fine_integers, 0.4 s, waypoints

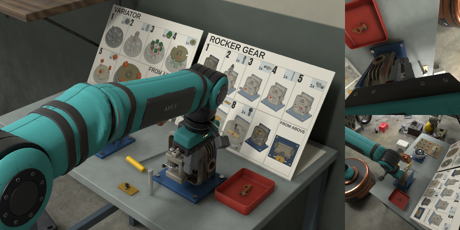R 735 128 94, 1 13 -99, -100 3 0, 11. Camera -2 -428 756, 67 56 -49, 64 -77 0
73498,12784,9441,-21126,21869,1417,1134

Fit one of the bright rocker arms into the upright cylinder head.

73510,12783,9461,-21123,21865,1419,2634
